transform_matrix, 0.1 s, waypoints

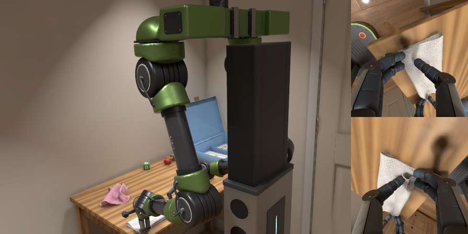R 369 -97 26, 31 19 -93, -84 -40 -36, 17, tips 0 -18 145, 12 16 146, -12 16 146. L 363 116 27, 31 -19 -93, 86 -37 36, 17, tips 0 18 146, 12 -16 147, -12 -16 147. Base. Camera -572 842 782, 68 -70 -24, -73 -69 -5
right matrix: 0.445 -0.841 0.308 0.369 -0.895 -0.403 0.192 -0.097 -0.037 -0.361 -0.932 0.026; gripper: 0.017; thumb: 0.000 -0.018 0.145; index: 0.012 0.016 0.146; middle: -0.012 0.016 0.146
left matrix: 0.417 0.856 0.306 0.363 0.908 -0.374 -0.191 0.116 -0.048 0.357 -0.933 0.027; gripper: 0.017; thumb: 0.000 0.018 0.146; index: 0.012 -0.016 0.147; middle: -0.012 -0.016 0.147
base: 0.000 0.000 0.000

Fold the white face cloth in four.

right matrix: 0.444 -0.846 0.296 0.367 -0.895 -0.405 0.184 -0.098 -0.036 -0.347 -0.937 0.027; gripper: 0.026; thumb: 0.000 -0.023 0.145; index: 0.012 0.021 0.147; middle: -0.012 0.021 0.146
left matrix: 0.417 0.856 0.306 0.362 0.908 -0.374 -0.190 0.116 -0.048 0.357 -0.933 0.026; gripper: 0.027; thumb: 0.000 0.023 0.146; index: 0.012 -0.021 0.147; middle: -0.012 -0.022 0.147
